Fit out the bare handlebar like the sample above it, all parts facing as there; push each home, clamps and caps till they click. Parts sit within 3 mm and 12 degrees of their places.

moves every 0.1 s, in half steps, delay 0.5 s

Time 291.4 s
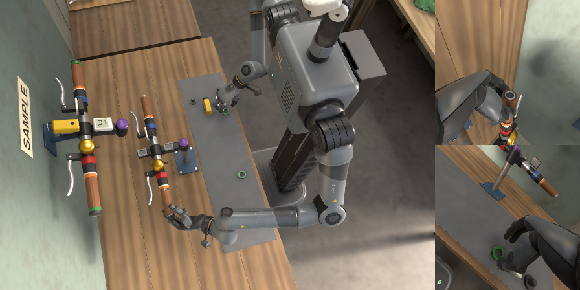C566 R521825442500600499408499461044t517516623i526576625m506577625r487541566e553732529 L465797318426469559548414515023t517472623i525433625m506433624r486457556e600770311

R501534498 Lt499501500i500498500m500498500
R500530500 Lt500506500i500495500m500495500r500501502
R499520502 L499500502t500512499i501490499m500488500r500501505
R500510500t500502500i500498500m500497499 Lt500509500i501493500r500501506
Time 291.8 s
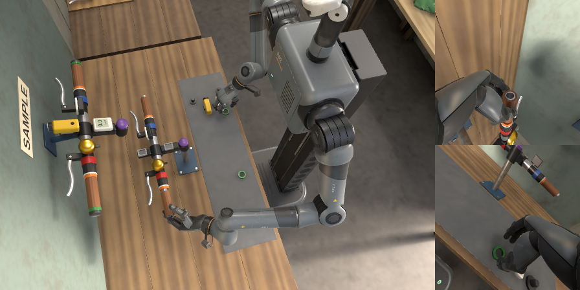C566 R521827442500600500408499461044t517516623i526576625m506577625r487541566e553733529 L466797318426469559548414515026t518474624i525431625m506432624r486457556e600770311

R500504500t500505500i500495500m500495499 Lt500504500i500497500m500495500r500501505
Rm500495500 Li500501500m500502500r500501505
Ri500495500m500496500 Lr500501504
Rt501505500i500495500m500496500 Lt500499500r500501504
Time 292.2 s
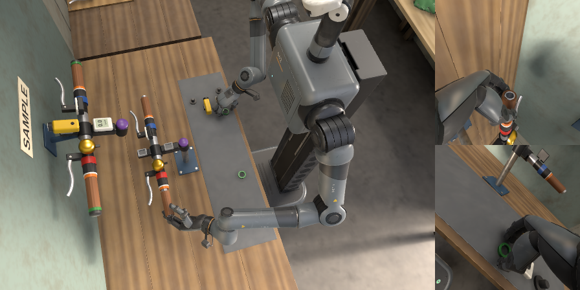C566 R521834442499600500408499460044t517516623i526576625m506577625r487541566e554739527 L465797318426468559548414515034t517478624i526427625m506428624r486458557e600770311

Ri500495500m500496500
Rt501505500i500495500m500496500 L500500500
Ri499494500m500496500
Rt500505500i499494500m500496500
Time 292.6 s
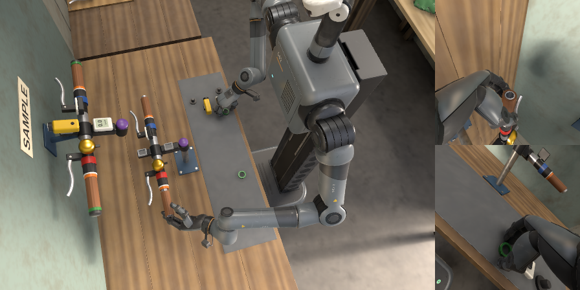C566 R521834442499600500408499460039t516517623i526573625m506573624r487541566e554739527 L465797318426468559548414515046t517484623i526422625m506421625r487459564e600770311

Rt500505500i499493499m500496500
Rt501500500i499492499m500501500
Ri499493500
Rt500504499i500498499m500498499
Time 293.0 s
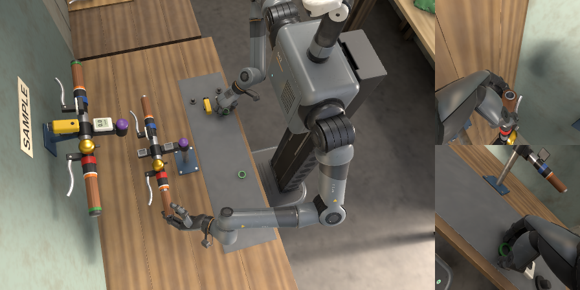C566 R521834442499600500408499460033t516519624i526570625m506568624r487541566e554739527 L465797318426468559548414515045t517484623i526423625m506423625r487460567e600771311

Rt500510499i500497499m500495499r500500498
Rt500513498i500497498m500494499r500500497
R502500501i500496499m500496499 L503502502500502500500
R499494502t501511498i500495499m500495499r500500497 L511506501
